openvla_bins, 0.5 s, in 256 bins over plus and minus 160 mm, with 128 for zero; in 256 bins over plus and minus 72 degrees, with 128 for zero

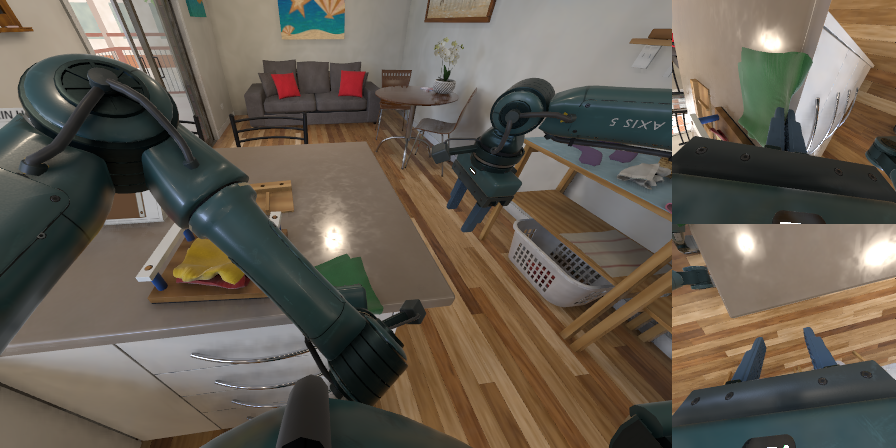R 249 -19 488, -2 67 74, -13 -74 66, 54. L 12 159 444, -8 14 99, 9 99 -13, 2. Base. Head -5 40. Camera 1327, 0 -77 -64

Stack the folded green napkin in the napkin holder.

128 128 128 128 128 128 124 124 88 130 118 129 127 1 128 128 128 128 128
